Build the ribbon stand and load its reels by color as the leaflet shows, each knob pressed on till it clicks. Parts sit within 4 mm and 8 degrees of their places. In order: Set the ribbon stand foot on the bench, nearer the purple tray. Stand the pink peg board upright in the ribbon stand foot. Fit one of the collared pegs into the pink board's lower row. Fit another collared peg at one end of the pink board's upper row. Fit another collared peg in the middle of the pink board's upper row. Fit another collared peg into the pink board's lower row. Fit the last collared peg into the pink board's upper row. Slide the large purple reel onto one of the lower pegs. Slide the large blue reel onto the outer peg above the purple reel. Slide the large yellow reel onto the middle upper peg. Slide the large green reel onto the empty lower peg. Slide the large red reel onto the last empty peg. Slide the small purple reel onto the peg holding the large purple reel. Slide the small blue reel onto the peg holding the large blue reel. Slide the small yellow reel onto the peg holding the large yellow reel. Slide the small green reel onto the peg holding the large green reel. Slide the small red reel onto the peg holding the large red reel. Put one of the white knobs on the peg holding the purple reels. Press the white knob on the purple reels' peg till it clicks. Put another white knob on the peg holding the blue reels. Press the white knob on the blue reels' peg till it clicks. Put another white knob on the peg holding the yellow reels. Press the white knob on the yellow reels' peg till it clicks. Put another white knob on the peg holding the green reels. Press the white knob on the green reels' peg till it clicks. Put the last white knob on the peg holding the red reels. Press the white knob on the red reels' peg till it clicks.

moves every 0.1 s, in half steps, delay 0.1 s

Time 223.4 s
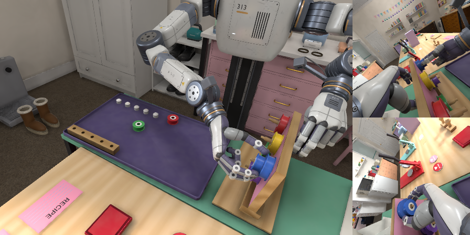C537 R546593337585512449450548428049t515515625i524578626m506578625r490543556l478541551e479575452 L575591350474595482545529585046t515484624i524423625m507423625r490460566l479461559e677534400

Rm500501500r500499503
Rt500501500l500500503
R497498503r500500502l500500502
R480494513r500500502l500500502 Li501500499
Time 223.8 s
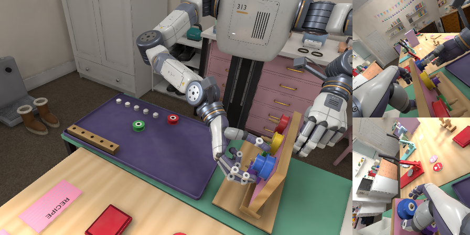C537 R546593337585512449450548428063t515508625i524585626m506586625r490541561l478539557e479575452 L575591350474595482545529585046t515484624i524423625m507423625r490460566l479461559e677534400

R463490527501498504500e460480522
R460490540499492513500r500500502e449462526
R468494547499484523500r500500502l501500501e449450526
R480500546499480529500r500500502e459448520
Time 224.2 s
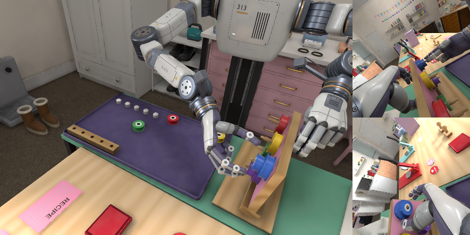C537 R540592342586515451450546427062t515509625i524585626m506586626r490541564l478539559e472571456 L575591350474595482545529585046t515484624i524423625m507423625r490460566l479461559e677534400

R491506541499480533500e470450513 Li500500501
R499508539499480533500e478452509 Li500500501
R501508541499478533500r500500501
R501508539499478533500
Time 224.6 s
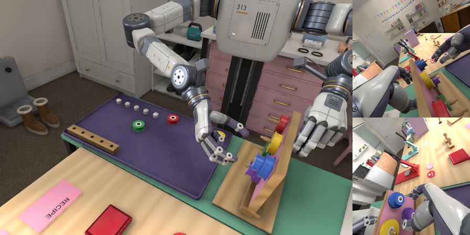C537 R538593351586534462452534420062t515509625i524585626m506586626r490541565l479539560e465561460 L575591350474595482545529585046t515484624i524423625m507423625r490460566l479461559e677534400

R503508538499480533500
R503510538499480533500
R503508538498480533500 Li499500500
R505508538497478531500
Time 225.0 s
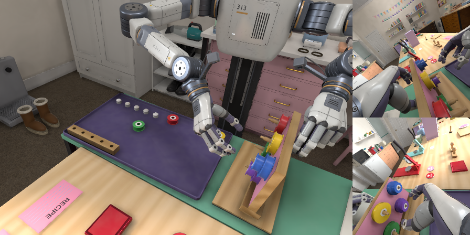C537 R537596360580554475457523413062t515508625i524585626m506586626r490540566l479539560e462553461 L575591350474595482545529585046t515484624i524423625m507423625r490460566l479461559e677534400

R503508540499478533500e495458503
R503510540499480533500
R503508538499480533500
R505510538499480533500
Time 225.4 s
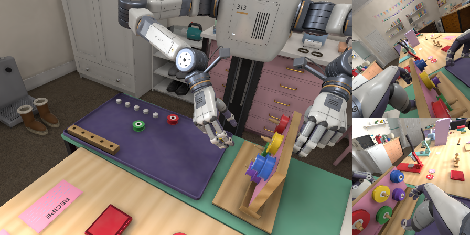C537 R538598369569571485466512407062t515509625i524585626m506586626r490540566l479539560e461546462 L575591350474595482545529585046t515484624i523423625m507423625r490460566l479461559e677534400

R505508538499480533500 Li501500500
R505510540499480533500
R505510540499480533500
R505510540499478533500e509468494
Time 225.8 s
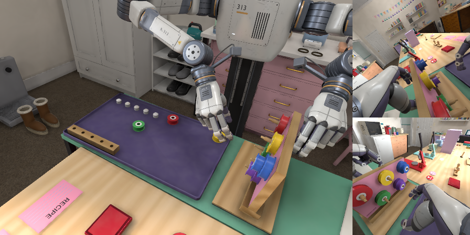C537 R538601377552585493478505403062t515508625i524585626m506586626r490540566l479539560e461540462 L575591350474595482545529585046t515484624i524423625m507423625r490460566l479461559e677534400

R505512540499478533500e511464493
R507512539499480533500
R507512539499480533500
R507514539499480533500
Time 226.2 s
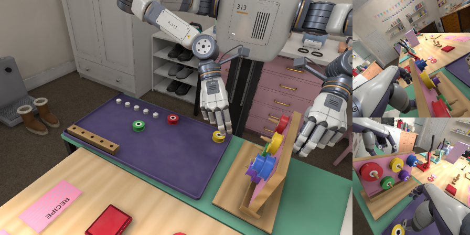C537 R538604385531595498492501400062t515509625i524585626m506586626r490540566l479539560e463534461 L575591350474595482545529585046t515484624i524423625m507423625r490460566l479461559e677534400

R505518538499480531500
R505526538499482529500
R505534532498484525500
R503538522500490516500e515504484
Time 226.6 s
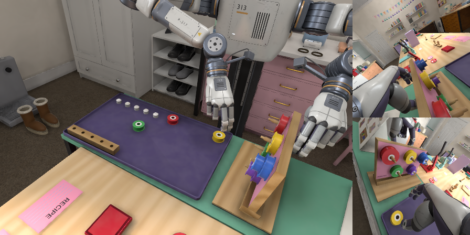C537 R538608394509600500506499400062t515509625i524585626m506586626r490540566l479539560e465530459 L575591350474595482545529585046t515484624i524423625m507423625r490460566l479461559e677534400

R503536512500494510500
R501522504501498504500
R500510502
hold
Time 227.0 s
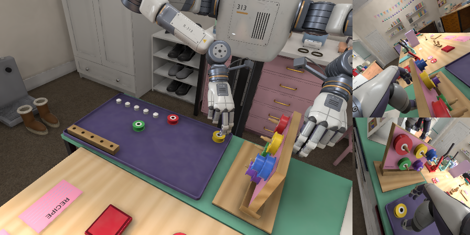C537 R539614397500600500511500401062t515509625i524585626m506586626r490540566l479539560e468532456 L575591350474595482545529585046t515484624i524423625m507423625r490460566l479461559e677534400

hold
hold
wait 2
R500514500t500504500i500497500m500495500
R500530500
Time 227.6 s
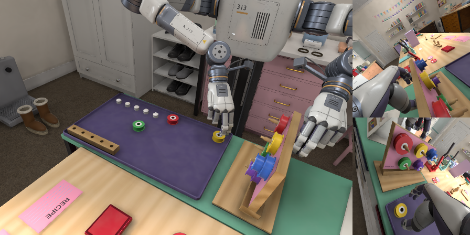C537 R539615397500600500511500401062t515509625i524585626m506586626r490540566l479539560e468532456 L575591350474595482545529585046t515484624i524423625m507423625r490460566l479461559e677534400

R500538500i500496500m500495500
R500534500t500503500i500496500m500497500
R500530500t500503499i500498499m500498499r500500499l500500499
R500528500t500502500i500498500m500499500r500499500l500499500
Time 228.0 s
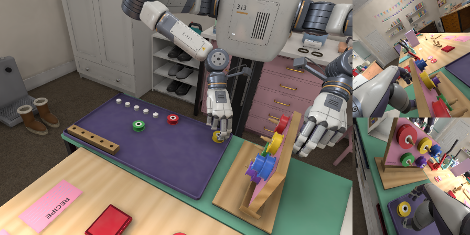C537 R539621397500600500511500401053t515512625i524581626m506580626r490540566l479539560e468537455 L575591350474595482545529585046t515484624i524423625m507423625r490460566l479461559e677534400

R500524500t500503500i500498500m500498500r500500499l500500499e503510495
R500520500t499500500i500499500m500501500r500500501l500500501e505508495
R500512500 Li499500499
Rt500499500i500501500m500501500
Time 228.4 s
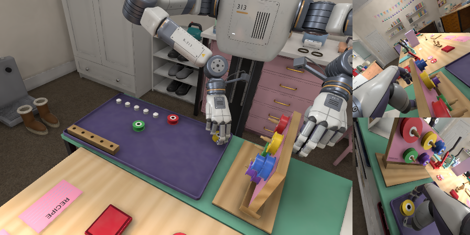C537 R539626397500600500511500401048t515515625i524578626m506578625r490540566l479539559e468540454 L575591350474595482545529585046t515484624i524423625m507423625r490460566l479461559e677534400

hold
Li500500501
Rt500505500i500495500m500495500l500500499
Li501500501
Rt500505500i500494500m500495500 Li501500500
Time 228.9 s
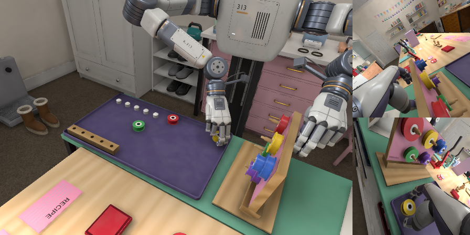C537 R539627397500600500511500401049t515515624i524579626m506579625r490540567l479539560e468541454 L575591350474595482545529585046t515484624i523423625m507423625r490460566l479461559e677534400

Rt500504500i500494500m500495500
Rt500504500i500494500m500495500 Li501500500
Rt500501500i500497500m500495500
Rt500499500i499500500m500495500
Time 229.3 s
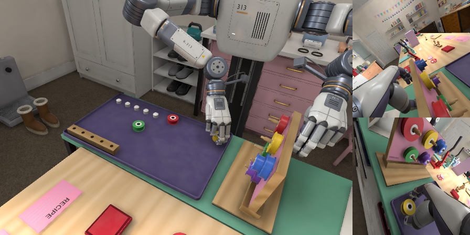C537 R539627397500600500511500401037t515520625i524572626m506572625r490540567l478539559e468541454 L575591350474595482545529585046t515484624i524423625m507423625r490460566l479461559e677534400

Rm500498500
Rt501507499i499496499r500500499
Rt501512498i500493499m500498499r500500497l501500498
Rt501509499i500495499m500499499
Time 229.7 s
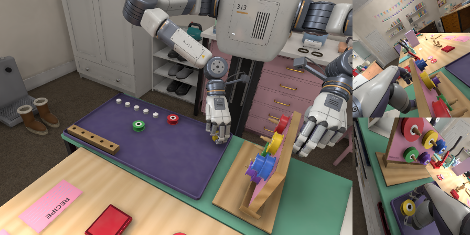C537 R539627397500600500511500401037t515518625i523571626m506569626r490540566l478539559e468541454 L575591350474595482545529585046t515484624i524423626m507423625r490460566l479461559e677534400

Rt500509499i500495499m500497499r500500497l501500497
Ri499494499r500500497
Rr500500497l500500498
R500496500t501510498r500500497l500500498 Li499500499
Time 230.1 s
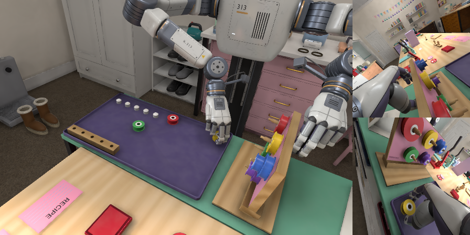C537 R539627397500600500511500401035t515520625i524571626m506570625r490540562l479539556e468541454 L575591350474595482545529585046t515484624i524423626m507423625r490460566l479461559e677534400

R500476500r500500497l500501498
R500456498l501501498
R499442494500506492500m500496498r500501497l500501498
R498440490502512483500i499493498l500501498
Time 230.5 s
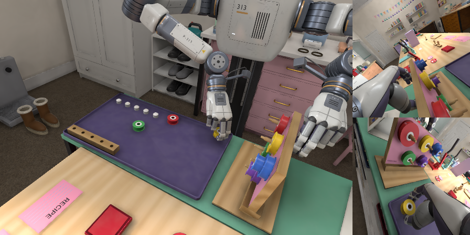C537 R539621396501600500511500401035t515521624i524571626m506570625r490540559l479540554e468538455 L575591350474595482545529585046t515484624i523423625m507423625r490460566l479461559e677534400

R494450485502514475500e477484526
R492462481501516471500t502511498r499501498l500501499e477496526 Li501500501
R491474479501518469500m500497499l500501499e479508523
R493478479501520469500r499501499
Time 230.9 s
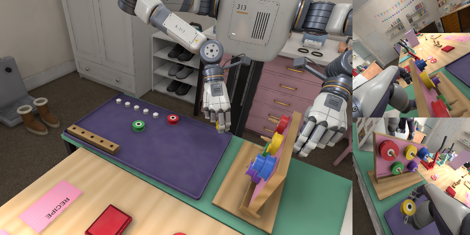C537 R538611393519598500500500400035t515520624i523570625m506569625r490541557l478541552e464535460 L575591350474595482545529585046t515484624i523423625m507423625r490460566l479461559e677534400

R494482481501520467500t501512498r500502499
R494482481500520465500
R494482481501520467500m500496499
R493482479502520467500
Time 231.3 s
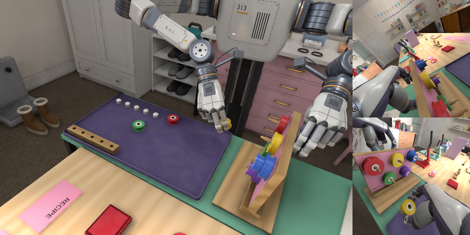C537 R538607389541591496486502401034t515520624i523571625m506569625r490543556l478542551e459539465 L575591350474595482545529585046t515484624i524423626m507423625r490460566l479461559e677534400

R495482481502520467500
R494482481501520467500
R495484481500520465500
R494484481501520467500e491526514
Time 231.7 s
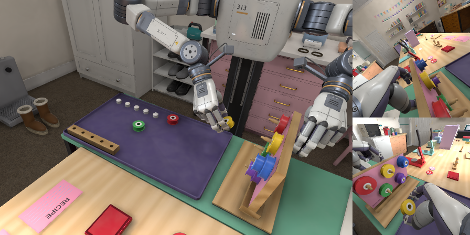C537 R538603385561579490473508404034t515520624i523571625m506569625r490543556l478542551e456545469 L575591350474595482545529585046t515484624i524423626m507423625r490460566l479461559e677534400

R495484481501520467500e491524514
R495482481501520467500 Li500501500
R495484481502522465500
R496484482502520467500
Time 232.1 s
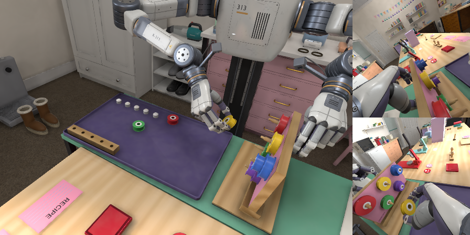C537 R537598380576562481462517409034t515520624i523571625m506569625r490543556l478542551e454551472 L575591350474595482545529585046t515484624i524423626m507423625r490460566l479461559e677534400

R496484482501520467500
R496484482501520467500
R496486482501520467500
R498484482501520467500
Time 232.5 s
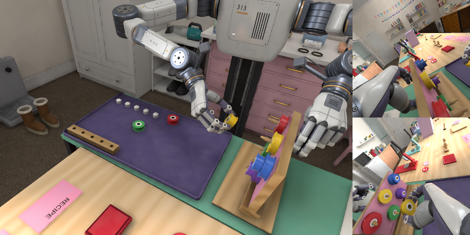C537 R537594376585543470455529415034t515520624i523571625m506569625r490543556l478542551e454559474 L575591350474595482545529585046t515484624i524423626m507423625r490460566l479461559e677534400

R502486481501520467500
R504488481501520467500 Li500500499
R507490478501518469500
R514494474502516473500e524546490
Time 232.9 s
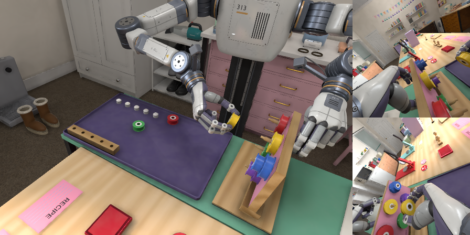C537 R537591371587523457452540422034t515520624i523571625m506569625r490543556l478542551e455570476 L575591350474595482545529585046t515484624i524424625m507423625r490460566l479461559e677534400

R530502468501514477500e536548477 Li500499500
R541510466500512482500e545552471
R542514470499508488500
R534512478
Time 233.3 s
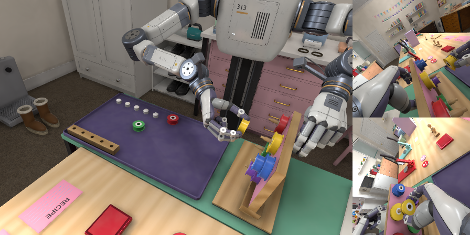C537 R544591365586510450452548427034t515520624i523571625m506569625r490543556l478542551e462580472 L575591350474595482545529585046t515484624i523423625m507423625r490460566l479461559e677534400

R520508489
Li501499501
hold
hold
hold
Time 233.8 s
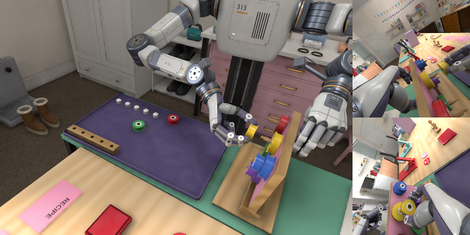C537 R547592363585509449451548427034t515520624i523571625m506569625r490543556l478542551e467584469 L575591350474595482545529585046t515484624i524422626m507423625r490460566l479461559e677534400

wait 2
R507502496
R516504490
R520504489500500498500
R518504490 Li499501499
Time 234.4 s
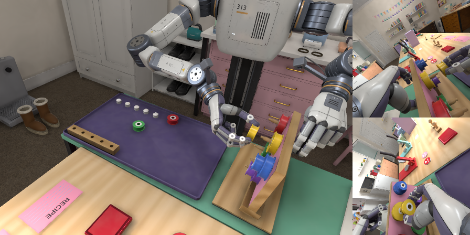C537 R548593362585509449451548427034t515520624i523571625m506569625r490543556l478542551e468584468 L575591350474595482545529585046t515484624i524422626m507423625r490460566l479461559e677534400

R516504490
R516502490
R518502490
R520502489
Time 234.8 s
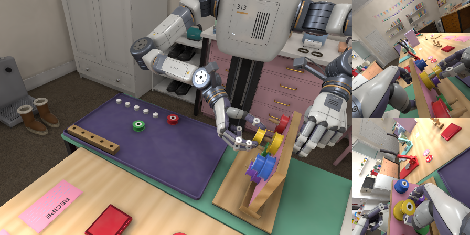C537 R552593359586508449452549427034t515520624i523571625m506569625r490543556l478542551e471586465 L575591350474595482545529585046t515484624i523423625m507423625r490460566l479461559e677534400

R522502489e515498484
R520502489 Li501500501
R513500493 Li501499501
hold
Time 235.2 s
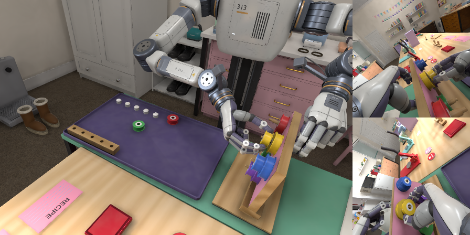C537 R556594357586508449452549427034t515520624i523571625m506569625r490543556l478542551e475586462 L575591350474595482545529585046t515484624i523423625m507423625r490460566l479461559e677534400

hold
hold
Rt500510498i500495499m500497499
Rt500503500i500498500m500499500
Rt500499500i500501500m500501500
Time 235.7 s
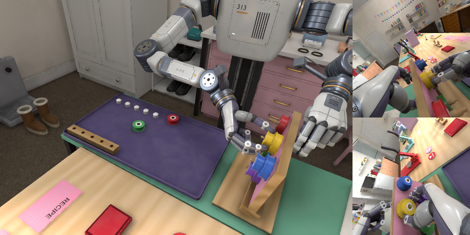C537 R557594357586508449452549427034t515520624i524571625m506569625r490543556l478542551e475586462 L575591350474595482545529585046t515484624i524422626m507423625r490460566l479461559e677534400

Rt500497500i500503500m500503500
Rt500495500i500505500m500505500
Rt500487500i500514500m500515500r500498504l501498502 Li500501499
Rt500490500i500512500r500499504l500499503
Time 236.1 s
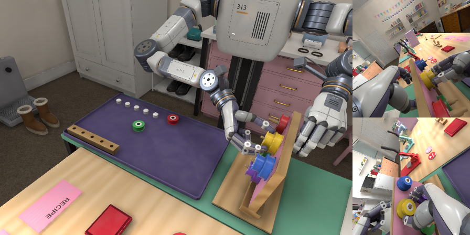C537 R557594357586508449452549427040t515517624i524574625m506572625r490543556l478542551e475586462 L575591350474595482545529585046t515484624i524422626m507423625r490460566l479461559e677534400

Rt500494500r500498507l501498506
Rm500503500r500500504l500499505
Rl500499502
R496500501r500500502l500500502
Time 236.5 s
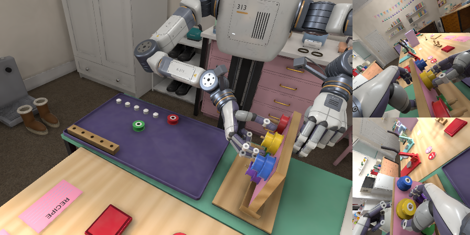C537 R557594357586508449452549427062t515508625i524585625m506585625r490541562l479540556e475586462 L575591350474595482545529585046t515484624i524423625m507423625r490460566l479461559e677534400

R478494511r500500502 Li501499501
R458488524501498504500
R437488537505498511500r500500502l500500501
R424494544509496521500e429436539
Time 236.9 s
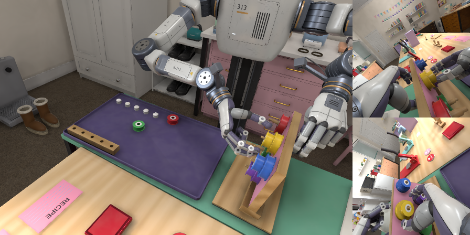C537 R553593359586509449452548427062t515508625i524585625m506585625r490541564l478539558e472585464 L575591350474595482545529585046t515484624i524423626m507423625r490460566l479461559e677534400

R420500545511494528500r500499501e431422537
R426506542514494534500r500499501l501500501e444422532
R429510539516494535500e453424529 Li499501500
R431508539517492537500e461426527
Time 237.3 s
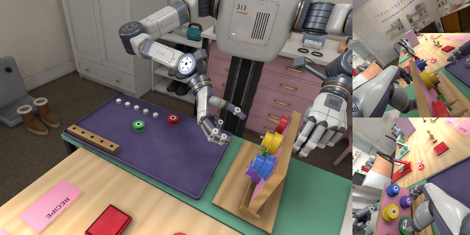C537 R537593368583528453445544429062t515508625i524585625m506585625r490540566l478539559e458571472 L575591350474595482545529585046t515484624i524422626m507423625r490460566l479461559e677534400

R429510539515492538500e466434530
R429510541515492538500
R429510541515494538500
R431510539517494537500
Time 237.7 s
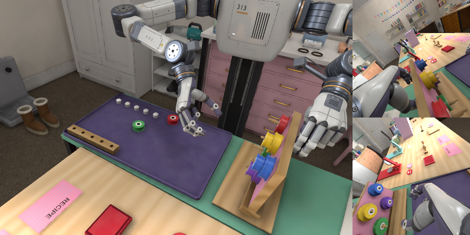C537 R522596377575554461438536431062t515508625i524585625m506585625r490540566l479539560e451558478 L575591350474595482545529585046t515484624i523423626m507423625r490460566l479461559e677534400

R433510538516494535500
R433510538516494535500e486460526 Li501500499
R431510539514494536500
R433510538515494538500
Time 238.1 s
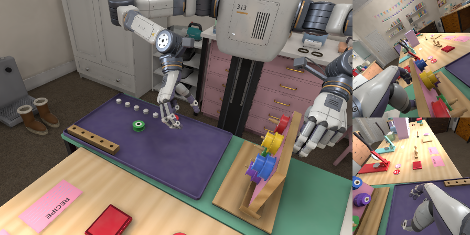C537 R507599385559575471432527432062t515508625i524585625m506585625r490540566l479539560e448550484 L575591350474595482545529585046t515484624i523423626m507423625r490460566l479461559e677534400

R433512538517494537500 Li500499500
R433514538516494535500
R433512538514494536500
R435514538514494536500e494480520
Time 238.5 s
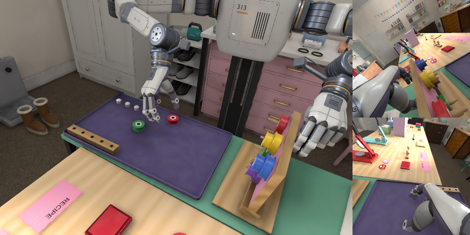C537 R492602394538591482430516431062t515508625i524585625m506585625r490540566l479539560e446546489 L575591350474595482545529585046t515484624i524423625m507423625r490460566l479461559e677534400

R433512538517494537500e495478515 Le500496500
R433516538517494537500e495488515
R438526535514494534500e495496515
R446542533513494530500e498506509
